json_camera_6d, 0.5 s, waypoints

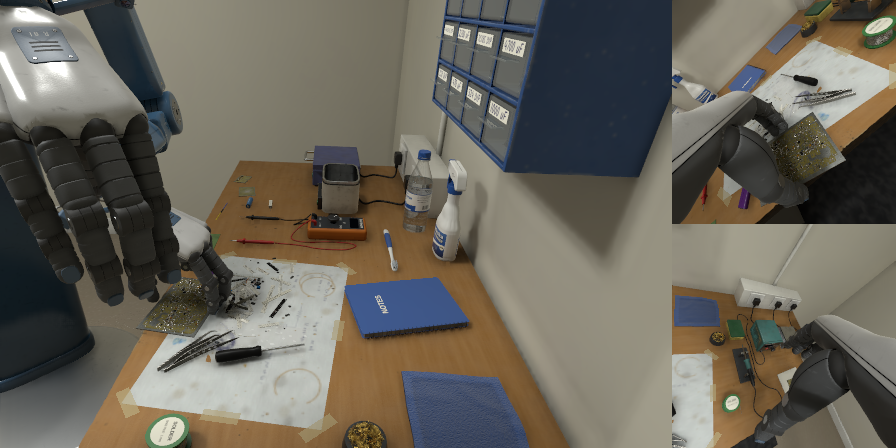R -207 8 410, -4 89 46, 71 35 -61, 136, tips 21 -15 175, 30 148 177, 6 149 178, -18 150 173, -40 147 146. L -292 141 825, -2 88 47, -99 -10 13, 105, tips 21 -3 177, 34 -130 178, 9 -129 178, -14 -57 94, -30 -56 85. Camera 538, 4 -89 -46
{"right": {"position": [-0.207, 0.008, 0.410], "rotation": [0.698, -0.305, 0.648, 0.715, 0.349, -0.606], "gripper": 0.136, "thumb": [0.021, -0.015, 0.175], "index": [0.030, 0.148, 0.177], "middle": [0.006, 0.149, 0.178], "ring": [-0.018, 0.150, 0.173], "little": [-0.040, 0.147, 0.146]}, "left": {"position": [-0.292, 0.141, 0.825], "rotation": [-0.162, 0.463, -0.871, -0.986, -0.097, 0.132], "gripper": 0.105, "thumb": [0.021, -0.003, 0.177], "index": [0.034, -0.130, 0.178], "middle": [0.009, -0.129, 0.178], "ring": [-0.014, -0.057, 0.094], "little": [-0.030, -0.056, 0.085]}}

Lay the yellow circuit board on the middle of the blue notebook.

{"right": {"position": [-0.207, 0.009, 0.409], "rotation": [0.698, -0.304, 0.648, 0.714, 0.350, -0.606], "gripper": 0.136, "thumb": [0.021, -0.015, 0.175], "index": [0.030, 0.148, 0.177], "middle": [0.006, 0.149, 0.178], "ring": [-0.018, 0.150, 0.173], "little": [-0.040, 0.147, 0.146]}, "left": {"position": [-0.292, 0.141, 0.825], "rotation": [-0.160, 0.464, -0.871, -0.987, -0.097, 0.130], "gripper": 0.095, "thumb": [0.021, -0.009, 0.177], "index": [0.034, -0.123, 0.178], "middle": [0.009, -0.122, 0.178], "ring": [-0.014, -0.057, 0.093], "little": [-0.029, -0.055, 0.085]}}
